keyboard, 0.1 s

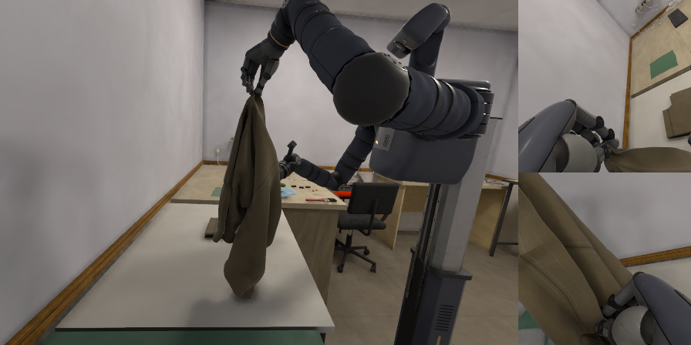R 38 225 769, 2 50 -86, -100 -2 -3, 0, tips 14 43 125, 21 52 126, 3 49 125, -12 47 122, -27 49 110. L -10 -88 708, -25 95 18, 43 27 -86, 0, tips 14 -51 120, 26 -52 125, 2 -56 126, -13 -47 122, -28 -50 109. Base. Camera 532, 1 20 98, 100 -6 0

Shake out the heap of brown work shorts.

R> a1 r2 w9 i2 j1 L> f1 s4 i1 q2 l1
